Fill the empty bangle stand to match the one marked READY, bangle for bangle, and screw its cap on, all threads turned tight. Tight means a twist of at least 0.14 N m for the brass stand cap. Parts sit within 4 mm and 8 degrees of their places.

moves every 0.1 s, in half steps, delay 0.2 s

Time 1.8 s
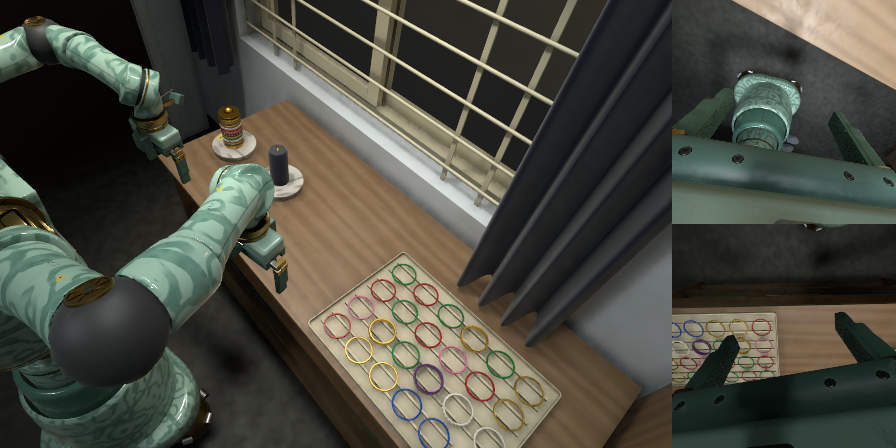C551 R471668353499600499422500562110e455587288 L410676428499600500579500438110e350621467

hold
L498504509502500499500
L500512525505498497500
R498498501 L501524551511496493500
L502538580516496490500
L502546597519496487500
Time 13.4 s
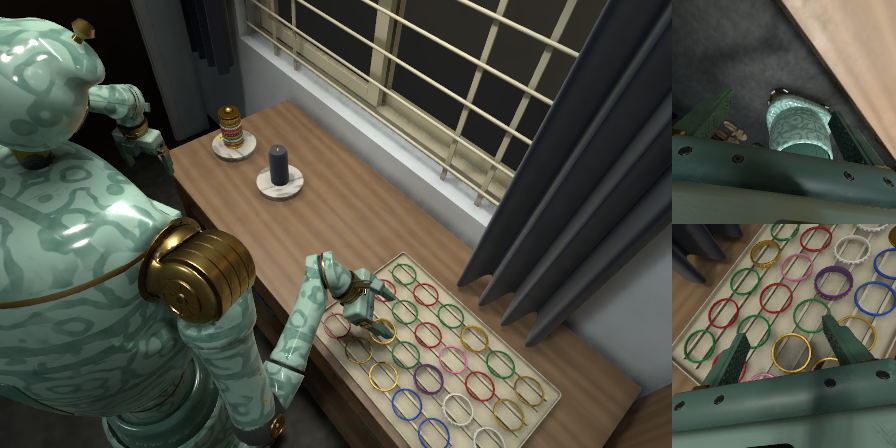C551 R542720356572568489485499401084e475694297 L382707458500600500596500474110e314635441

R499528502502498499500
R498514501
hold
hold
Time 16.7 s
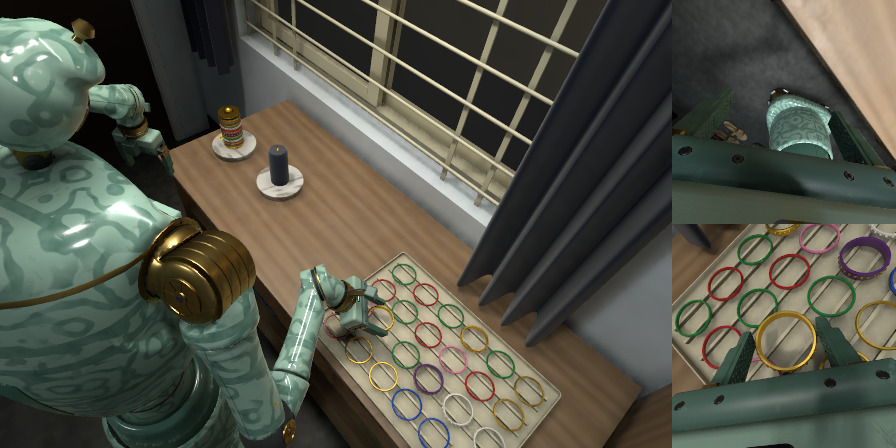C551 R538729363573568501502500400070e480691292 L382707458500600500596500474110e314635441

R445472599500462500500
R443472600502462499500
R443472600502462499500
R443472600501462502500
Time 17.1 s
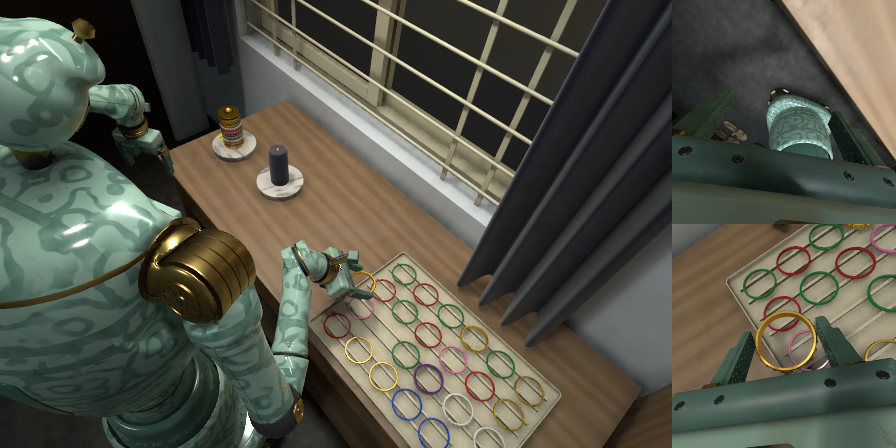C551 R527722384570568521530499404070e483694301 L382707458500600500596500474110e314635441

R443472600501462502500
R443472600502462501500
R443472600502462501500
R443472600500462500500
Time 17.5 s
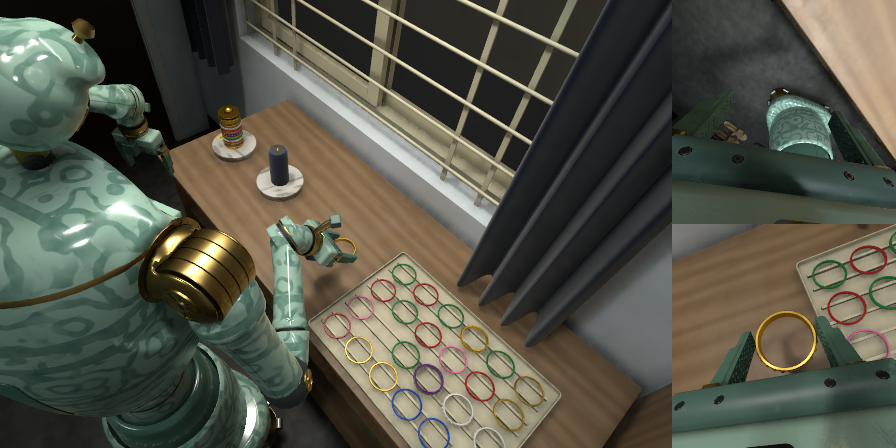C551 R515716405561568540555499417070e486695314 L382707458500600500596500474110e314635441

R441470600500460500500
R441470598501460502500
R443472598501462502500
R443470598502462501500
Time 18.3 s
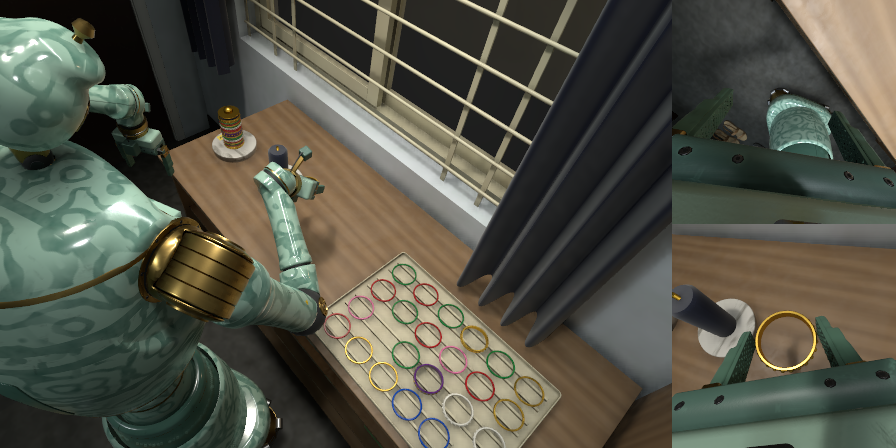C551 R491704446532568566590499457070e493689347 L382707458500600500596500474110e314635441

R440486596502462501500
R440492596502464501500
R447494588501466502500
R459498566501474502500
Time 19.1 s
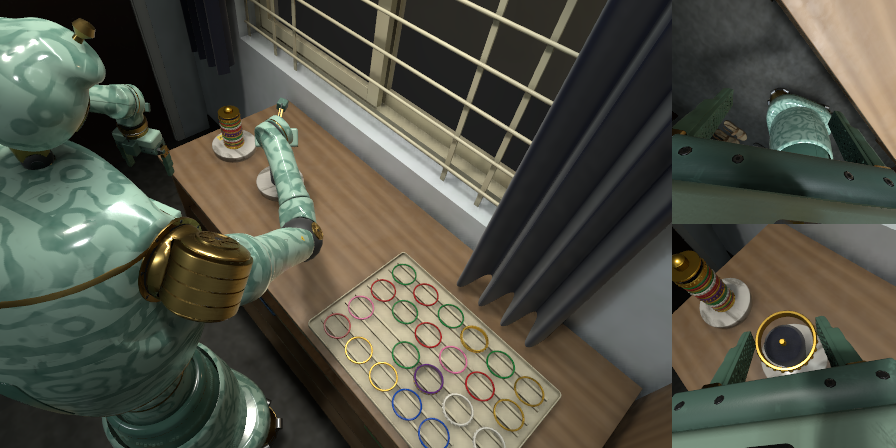C551 R468700485495568573600500507070e490672376 L382707458500600500596500474110e314635441

hold
hold
hold
R498512499
R497524497
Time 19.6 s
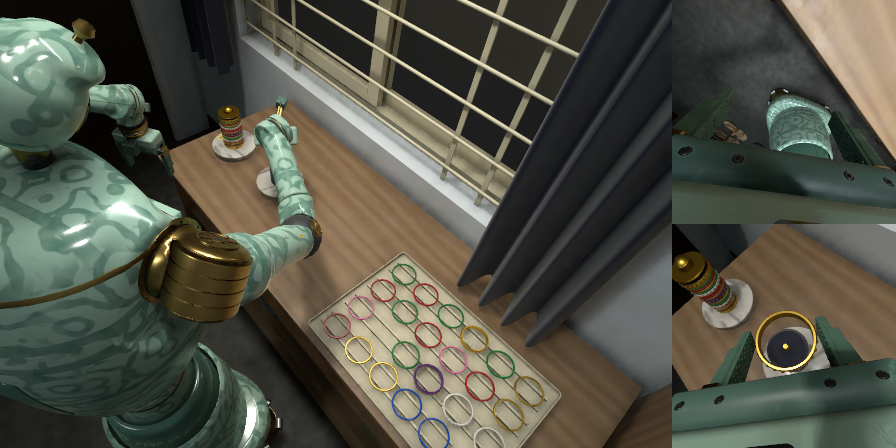C551 R468700486494568573600500508070e489671377 L382707458500600500596500474110e314635441

R497528497
R497528497
R498524499
R498520499
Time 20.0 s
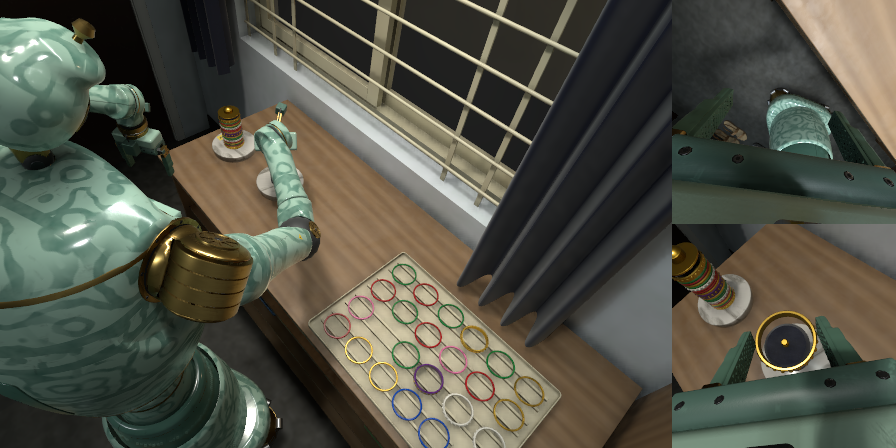C551 R467705486494568573600500508070e489672376 L382707458500600500596500474110e314635441

R499532498
R500550500
R500566500e479510497
R500580500e473510501
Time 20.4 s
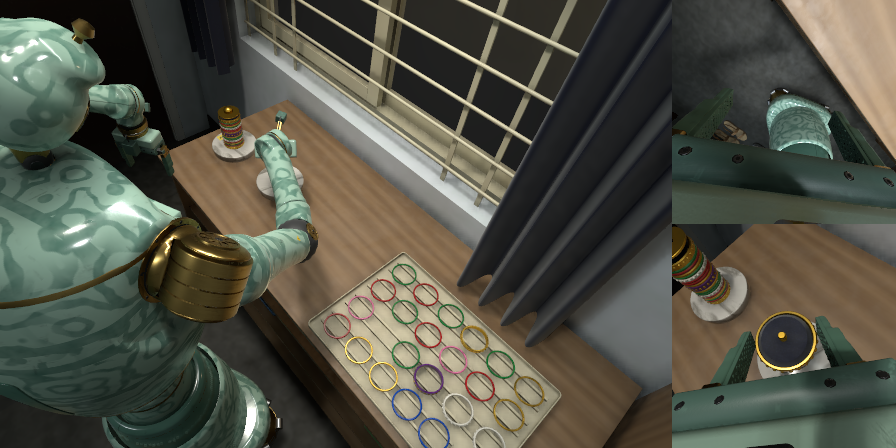C551 R467712486494568573600500508070e488673376 L382707458500600500596500474110e314635441

R500584500e473504507
R498578501e477496514
R499558498e486488516
R499536498500500500514e491488515
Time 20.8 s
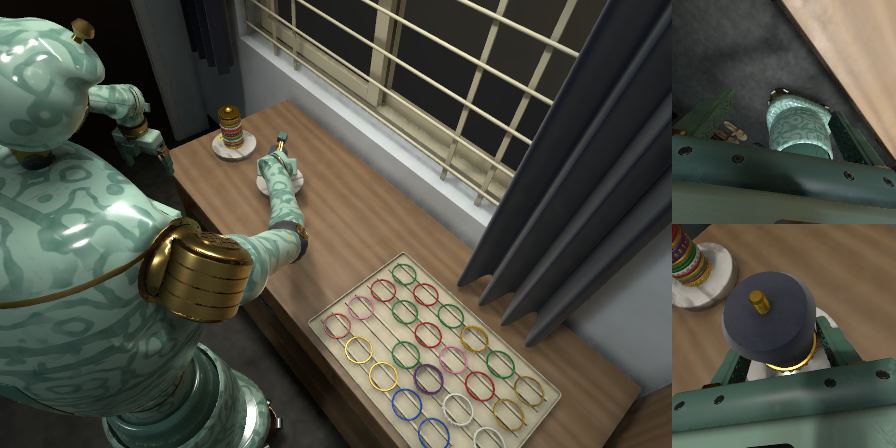C551 R467730486494568573600500508070e482675376 L382707458500600500596500474110e314635441

R500516500
hold
hold
R501498496
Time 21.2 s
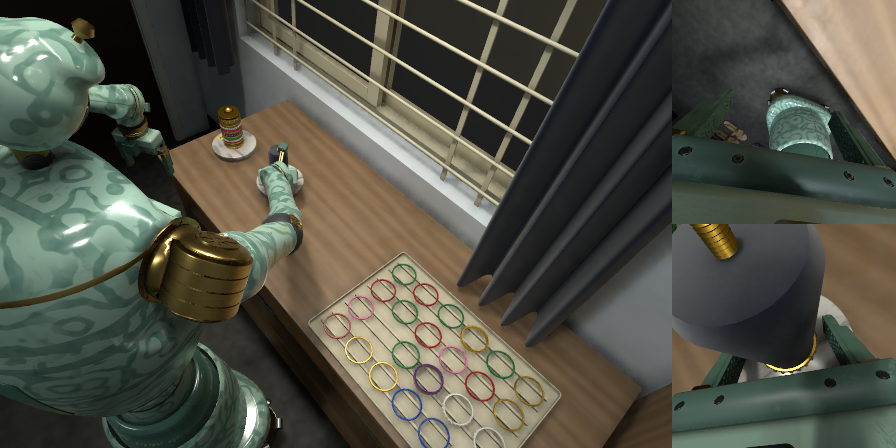C551 R467737486494568573600500508084e480673379 L382707458500600500596500474110e314635441

R502492485
R503482470
R505464447
R510452429
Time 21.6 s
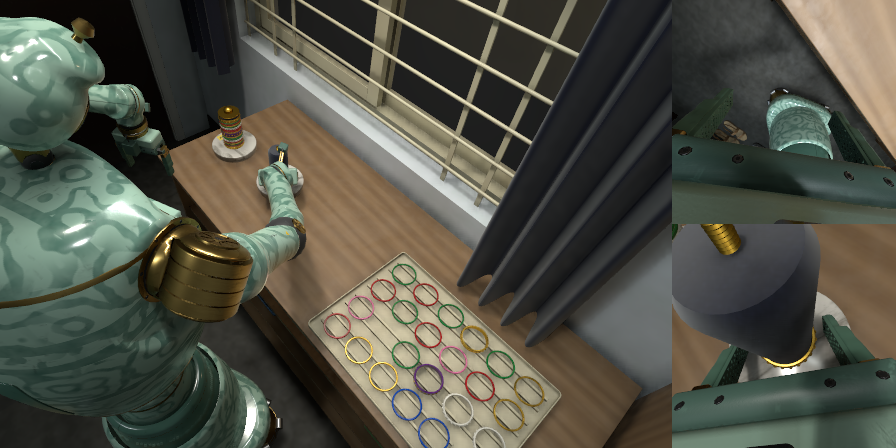C551 R467735484494568573600500508084e481674377 L382707458500600500596500474110e314635441

R524448426500508500500
R534450431500518500500
R542454439500528500500
R550456446498534501500e504524451
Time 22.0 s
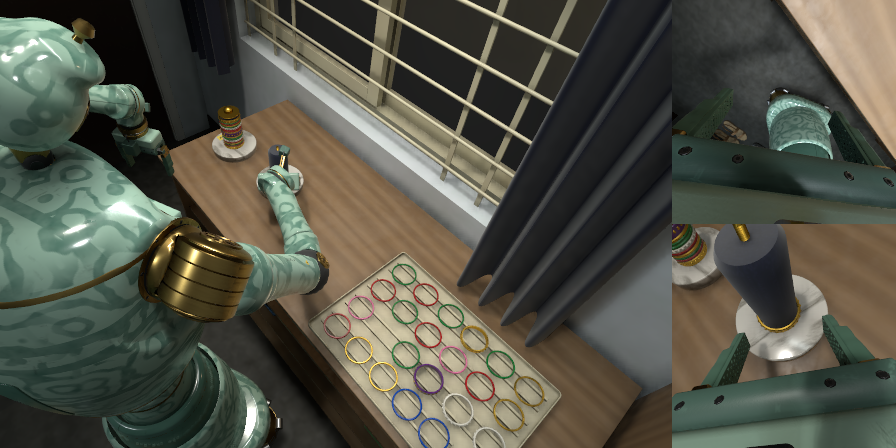C551 R471725469498568573600500503084e494681362 L382707458500600500596500474110e314635441

R552456447500536500500
R552458447500538500500
R554462447500538500500
R554466445500538500500
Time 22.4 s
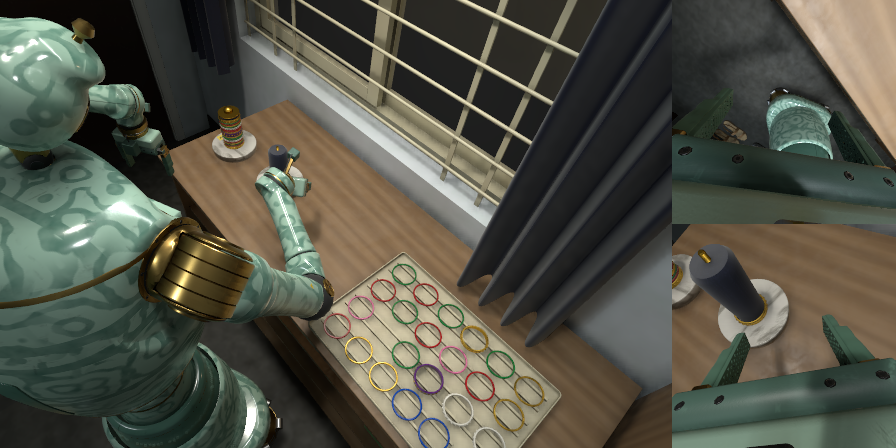C551 R481715457516568572598500479084e496686351 L382707458500600500596500474110e314635441

R555474440500538500500
R557482440498538499497
R559492439498538499500e477518469
R558500437500538500500e476518465
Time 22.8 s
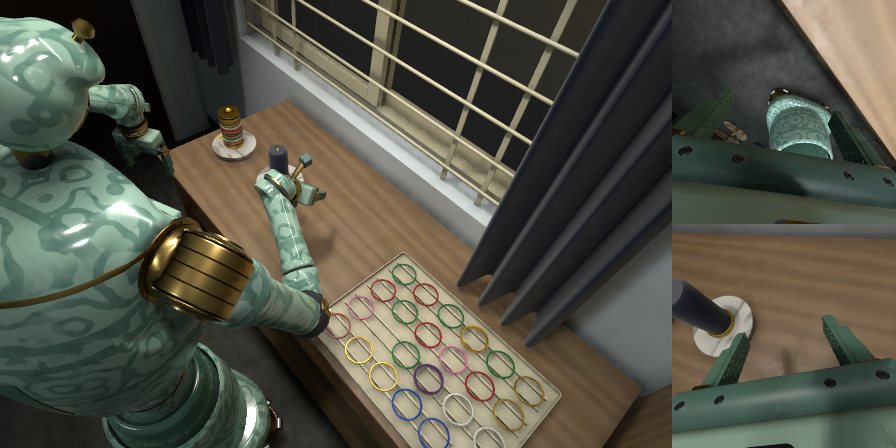C551 R493708444534568565588501453083e494690343 L382707458500600500596500474110e314635441

R558508437500538500500
R558516437498538499500
R556524438498538499500
R554528438500538500500
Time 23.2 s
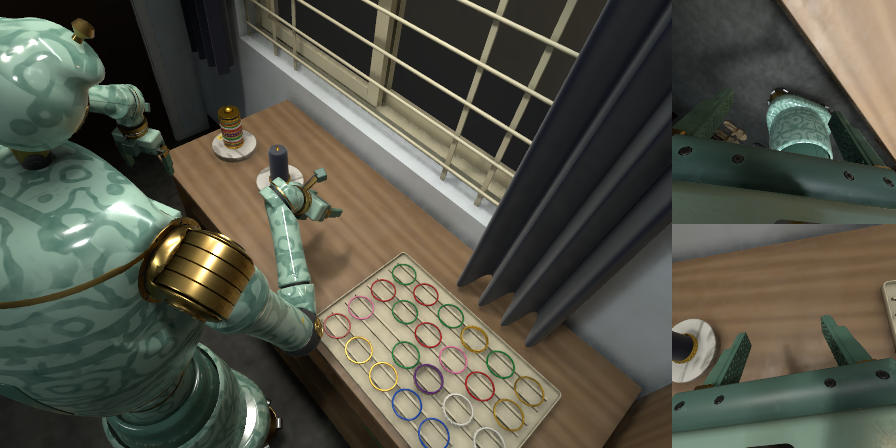C551 R506709431551568553572501430081e490693335 L382707458500600500596500474110e314635441

R555530440500538500500
R555530440498536499500
R555530440498536499500
R552530439500538500500
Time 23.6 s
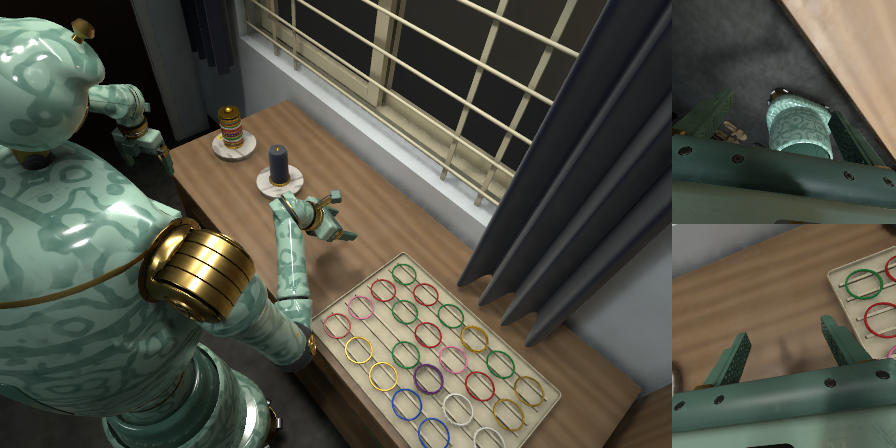C551 R518715418563568536549501413081e487695329 L382707458500600500596500474110e314635441

R552530439500538500500
R553528441500536500500
R551530441500536500500
R551528441500536500500
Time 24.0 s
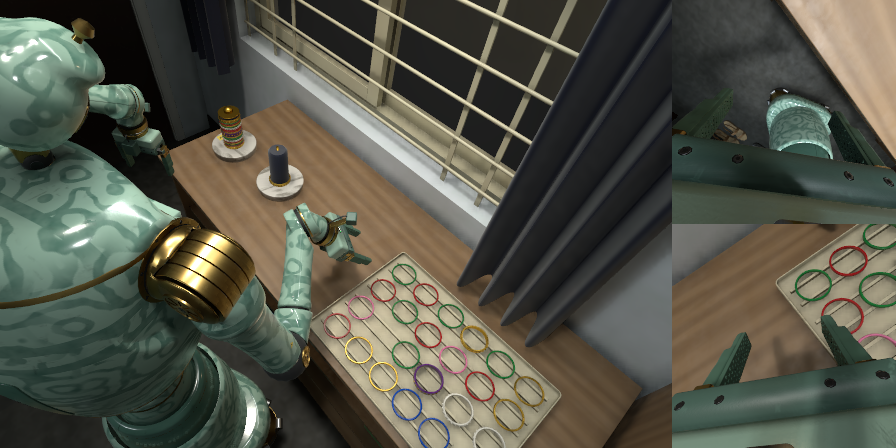C551 R530721404571568517523500403081e484696324 L382707458500600500596500474110e314635441

R549528442498536501500
R545526445498534501500
R535518460500526500500
R522510474499516498500
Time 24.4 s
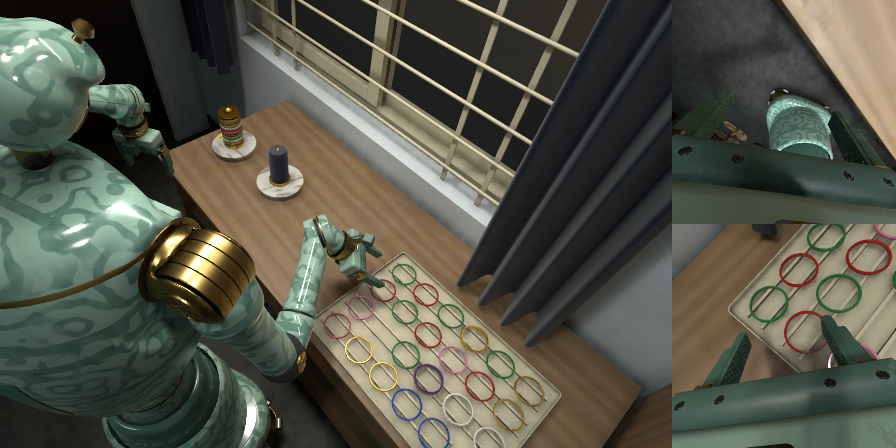C551 R541728391573569497496500400081e483697323 L382707458500600500596500474110e314635441

R509504487
R503500495500502500500
hold
hold
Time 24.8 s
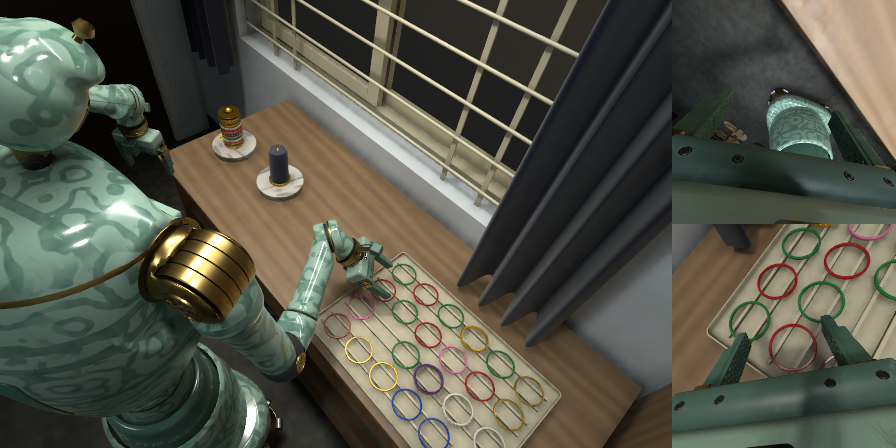C551 R545730387573568490486500401081e482697324 L382707458500600500596500474110e314635441

R498508501
R498518501
R499530498
R498538499
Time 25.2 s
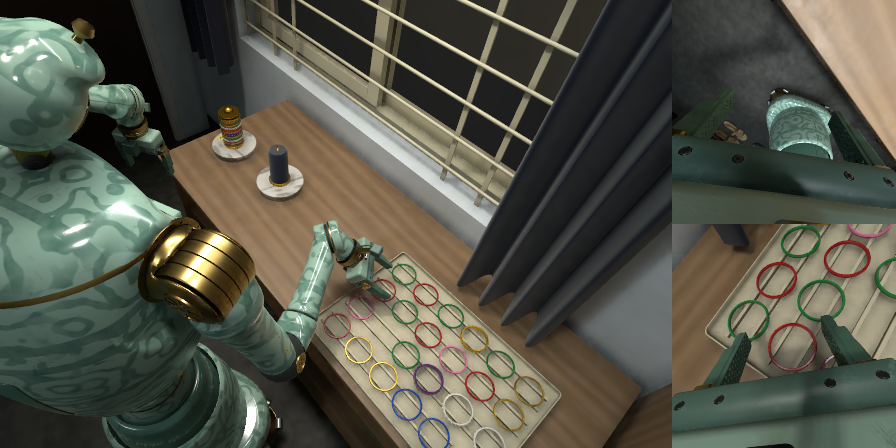C551 R545731387572568490486500401081e482697324 L382707458500600500596500474110e314635441

R498534499
R499524498
R499514498
R498506501
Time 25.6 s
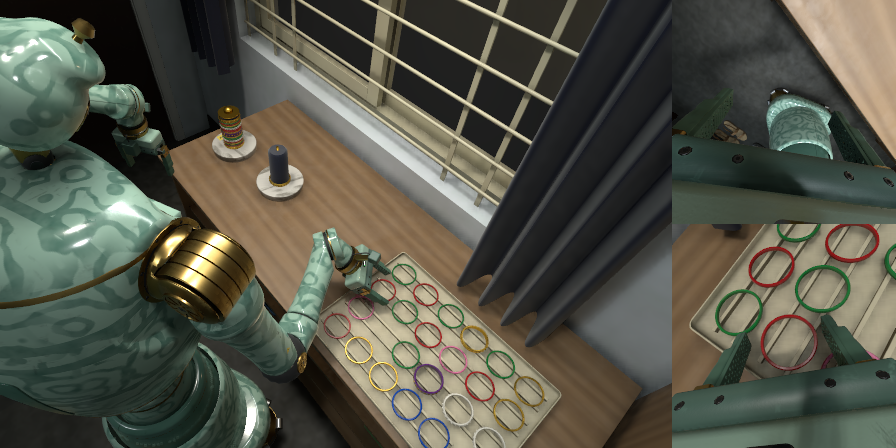C551 R545739386572568489486500401081e483697324 L382707458500600500596500474110e314635441

R498502501
hold
R500500500500500500484
hold
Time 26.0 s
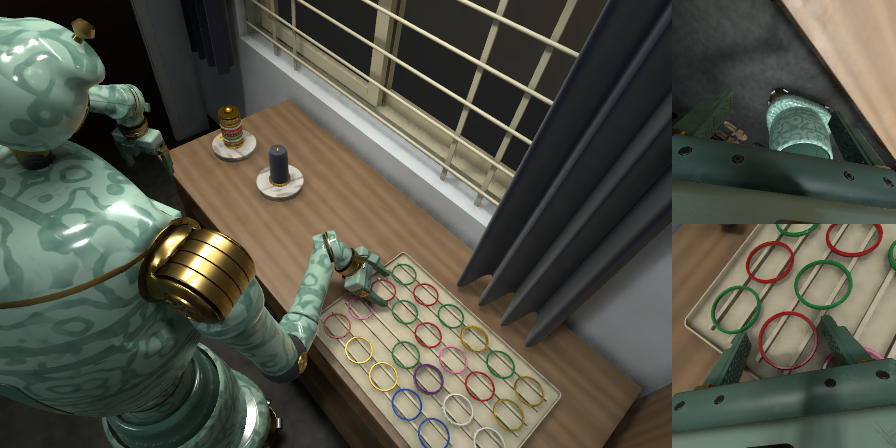C551 R545740386572568490486500401081e483697323 L382707458500600500596500474110e314635441

hold
R499498498500500500497
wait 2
R500498500500498500500
R500484500500494500500
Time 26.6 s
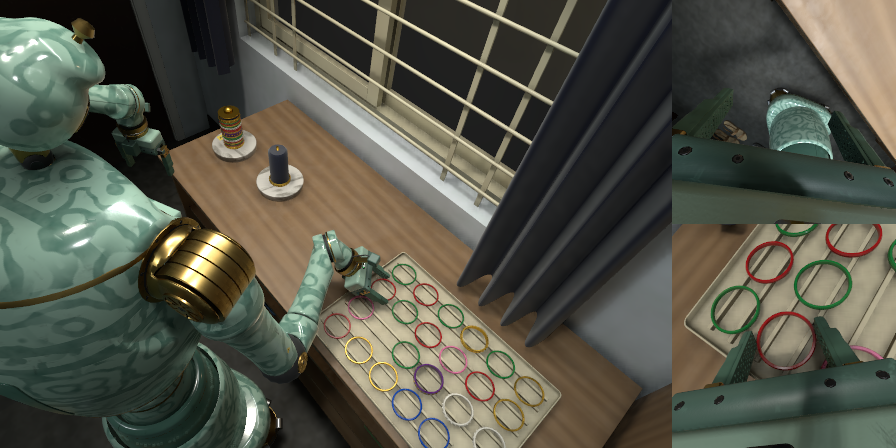C551 R545740386572568489486500401067e483697323 L382707458500600500596500474110e314635441

R499464504500488500500
R494440518500478500500
R487424538500470500500
R479426563500466500500
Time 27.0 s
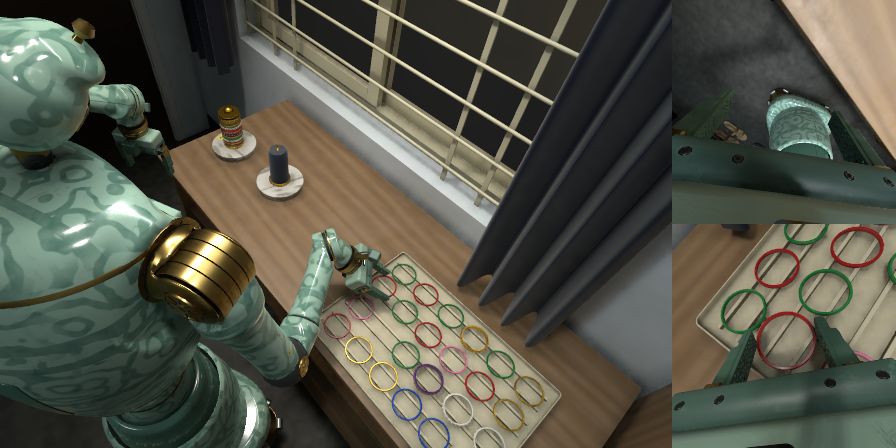C551 R544735387573568495493500400067e484697321 L382707458500600500596500474110e314635441

R474434581500464500500
R471438588500462500500
R469438589500462500500
R469440587500464500500
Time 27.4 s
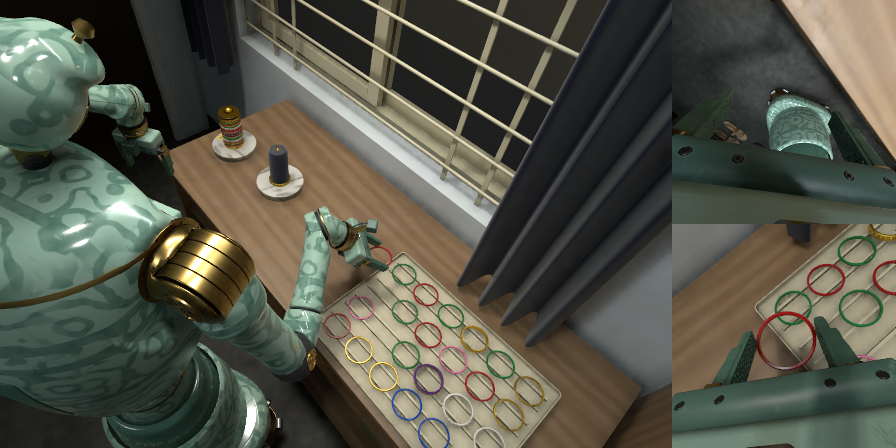C551 R539719402572568514519500402067e487695324 L382707458500600500596500474110e314635441

R469440589502464499500
R469438589502462499500
R467440587500462500500
R465440588501462502500
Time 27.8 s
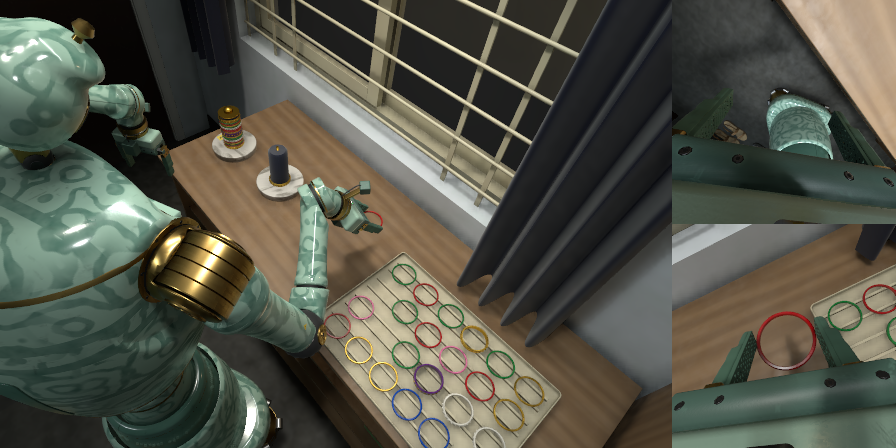C551 R533706422565568533546500411067e492693334 L382707458500600500596500474110e314635441

R463442588502462501500
R454450586502462499500
R443460583500462500500
R427478577501462502500
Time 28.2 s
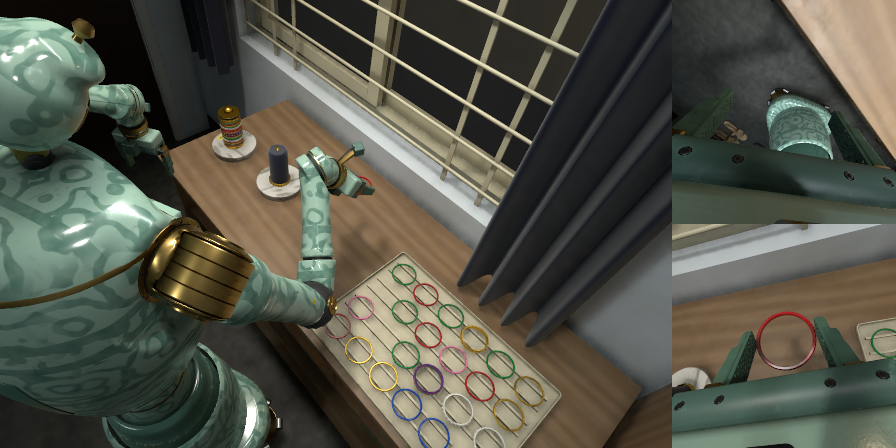C551 R525693441553568550569500428067e497687347 L382707458500600500596500474110e314635441

R414494568502462501500
R405512554502462501500
R402524544501462502500
R401530542501462502500e484500517
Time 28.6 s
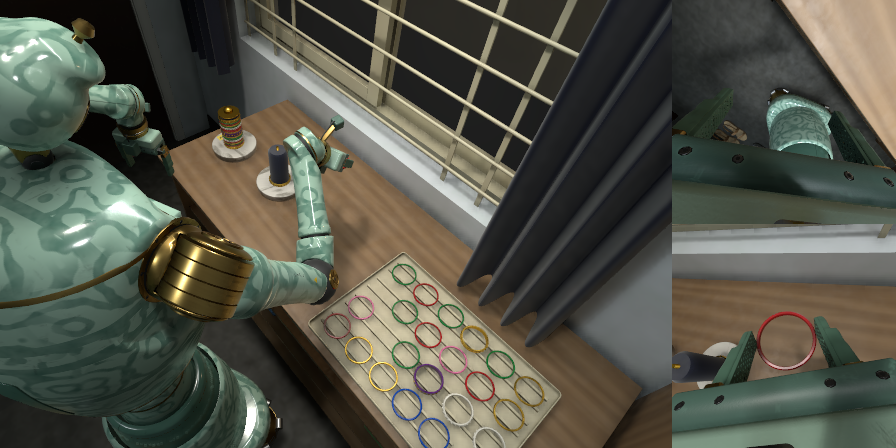C551 R508690458537568563587499450067e498682357 L382707458500600500596500474110e314635441

R402530544500464500500e481498522
R404528552500462500500e481490530
R408522561501462502500
R418518567501464502500
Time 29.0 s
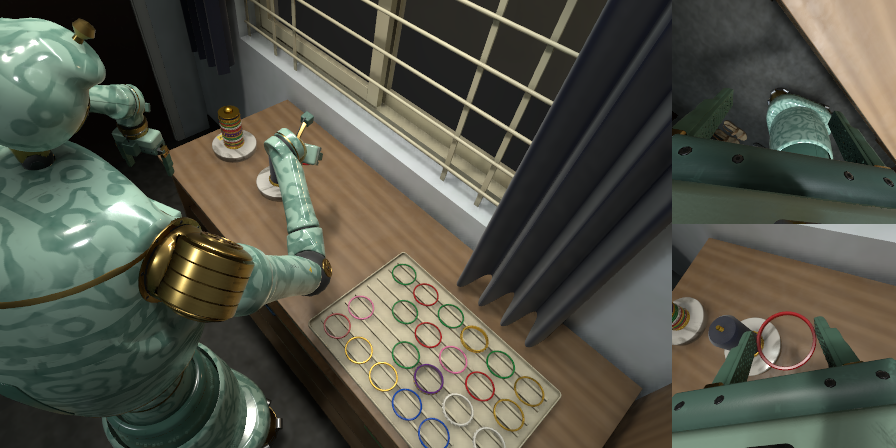C551 R487696468518569571597499476067e495681361 L382707458500600500596500474110e314635441

R426514567502466501500
R445508552502474501500
R467502533501482502500
R486500516
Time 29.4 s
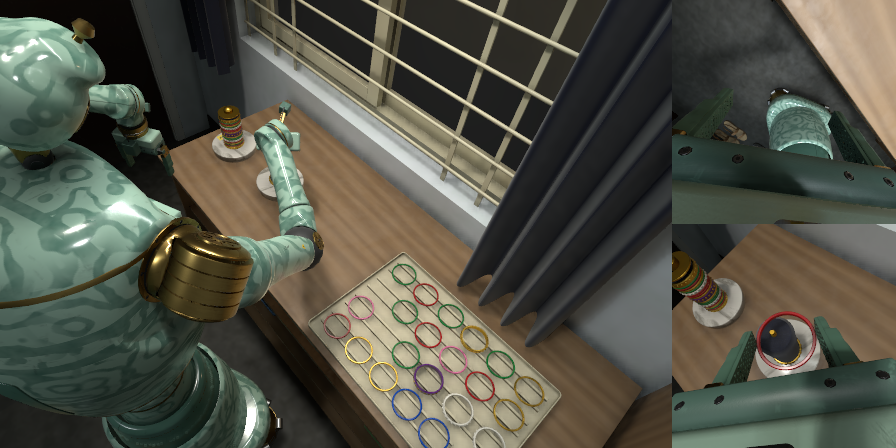C551 R470700482499568573600499503067e490675372 L382707458500600500596500474110e314635441

hold
hold
hold
hold
hold
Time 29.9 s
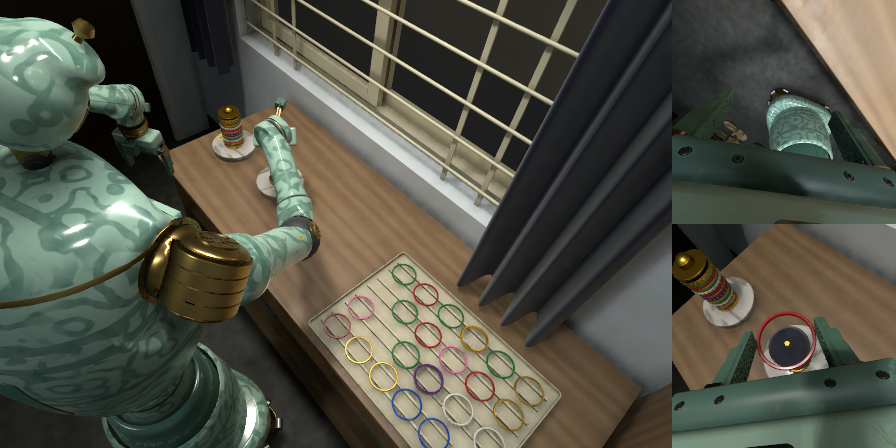C551 R467700486494568573600500508067e489672376 L382707458500600500596500474110e314635441

R499500498
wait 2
R500500500
hold
R500500500
R499510498
R499522498
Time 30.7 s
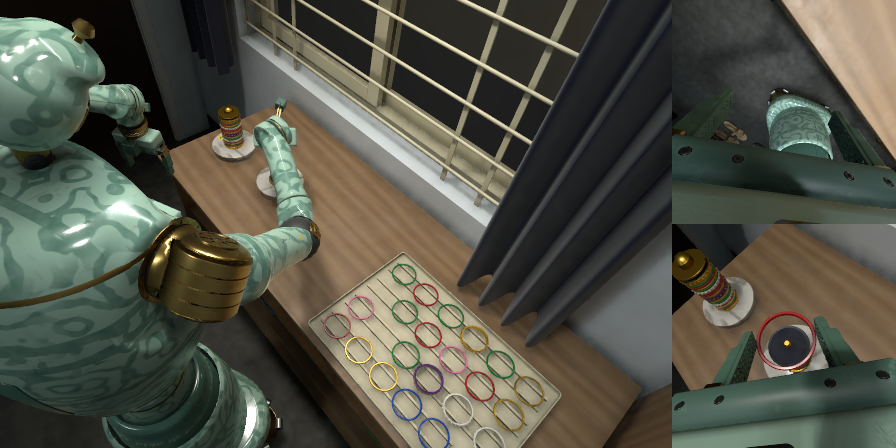C551 R467700486494568573600500508067e489672376 L382707458500600500596500474110e314635441

R500528500
R500528500
R499522498
R499520498
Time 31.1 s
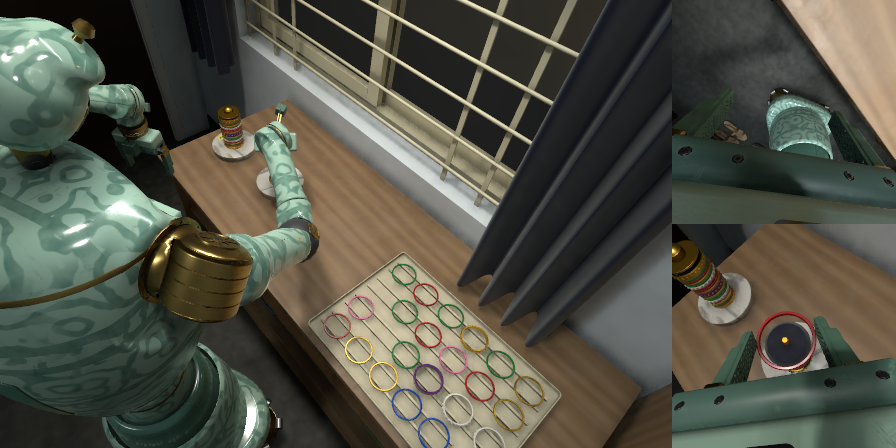C551 R467705486494568573600500508067e488673376 L382707458500600500596500474110e314635441

R499528498
R499542498
R500560500
R500574500e475510500
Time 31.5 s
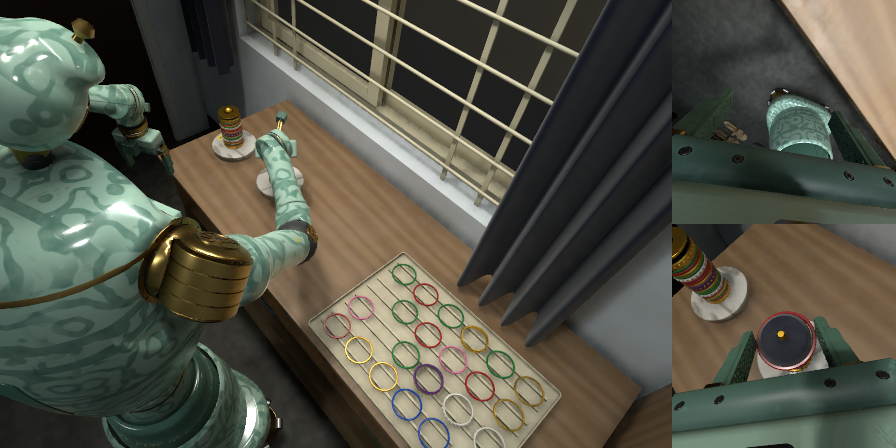C551 R467710485494568573600500508067e487674375 L382707458500600500596500474110e314635441

R500578500500500500506
R499576498
R499556498e490492511
R499534498502500499514
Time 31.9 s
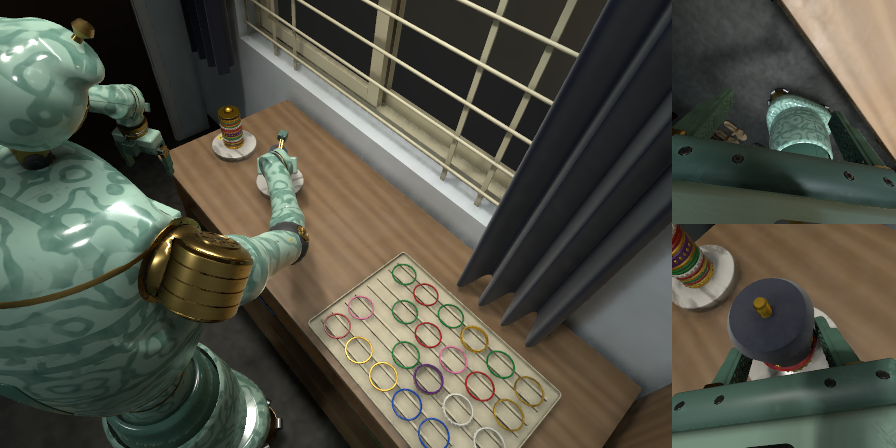C551 R467726486494568573600500508068e483675376 L382707458500600500596500474110e314635441

R502514499
hold
hold
R499498496
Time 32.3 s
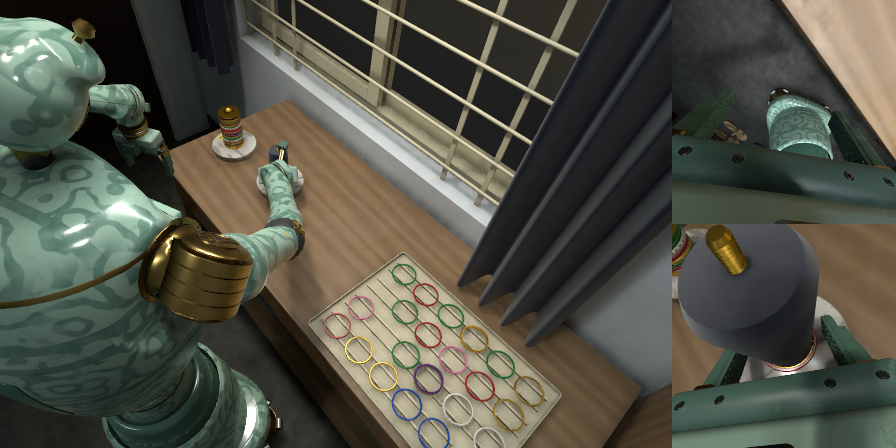C551 R467735486494568573600500508081e481674377 L382707458500600500596500474110e314635441

R500492485
R503482472
R507464449
R513452430
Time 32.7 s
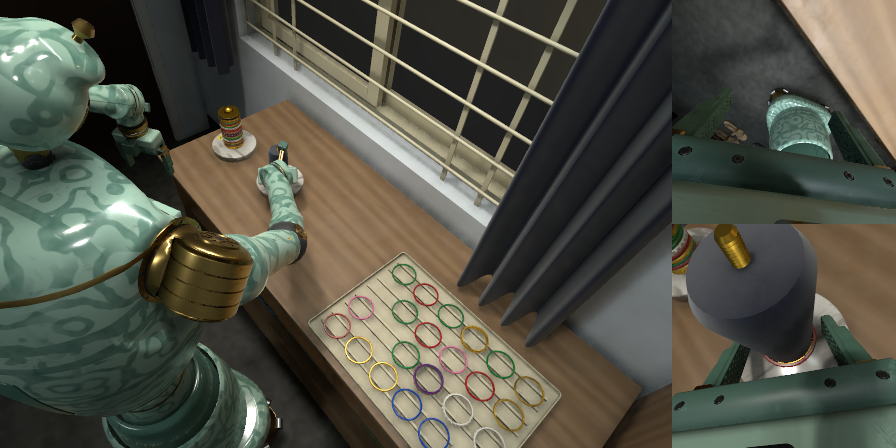C551 R467733483494568573600500508081e482675376 L382707458500600500596500474110e314635441

R532448432500508500500
R550448446500520500500
R562452461500528500500
R570456469498534501500
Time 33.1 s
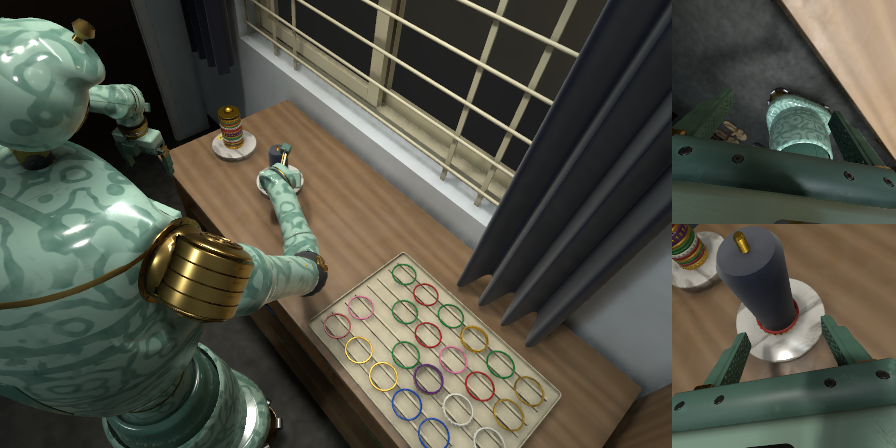C551 R472723470498568573600500503081e493682362 L382707458500600500596500474110e314635441

R573458473500536500500e501510479
R573460473500538500500
R574462468500538500500
R574468466500538500500
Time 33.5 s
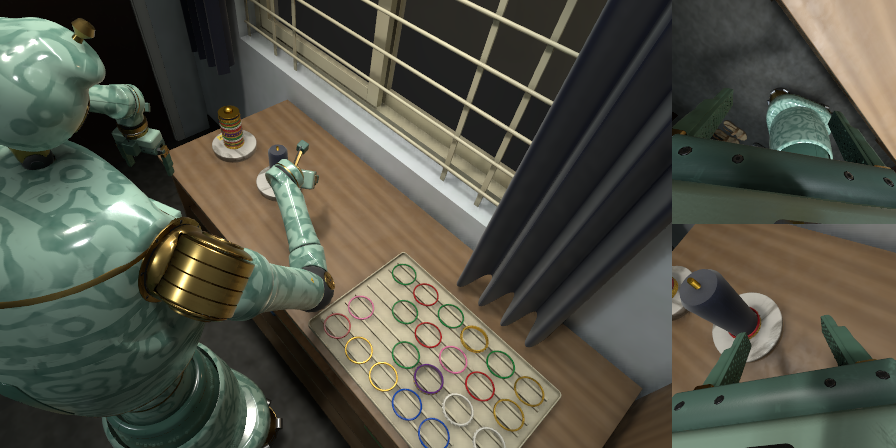C551 R485715463513568572598500482081e496684354 L382707458500600500596500474110e314635441

R575476462500538500500
R575482456500538500500
R574492452499538498500
R571502448498538499500e489514480
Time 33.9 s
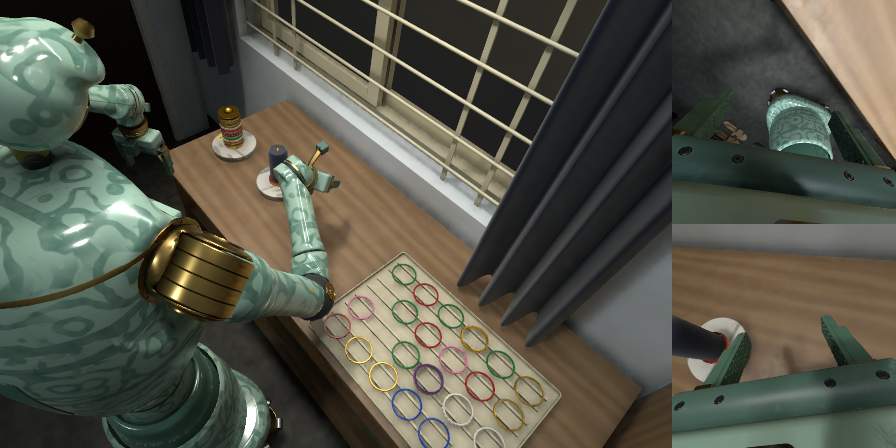C551 R503707455534568565588501452081e496686350 L382707458500600500596500474110e314635441

R568510445498538501500
R566516444500538500500
R563524442499538498500
R559530441500538500500
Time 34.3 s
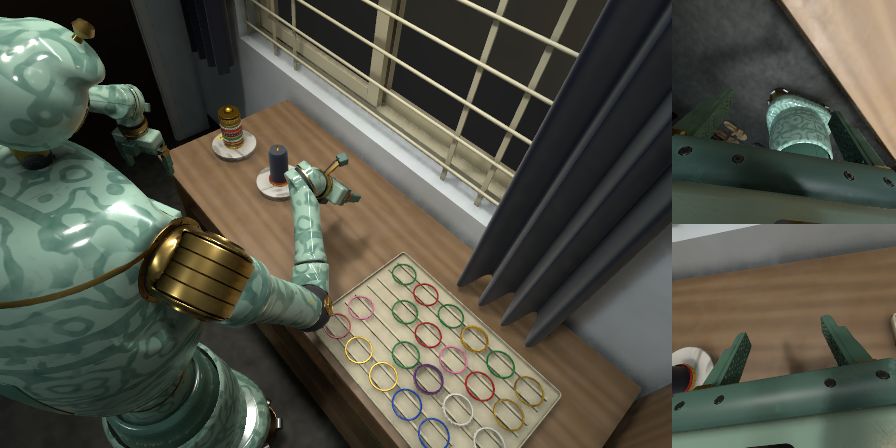C551 R518708443551568552571500430081e495688346 L382707458500600500596500474110e314635441

R557530440500536500500
R557530440498536499500
R557530440498538501500
R555532440500538500500
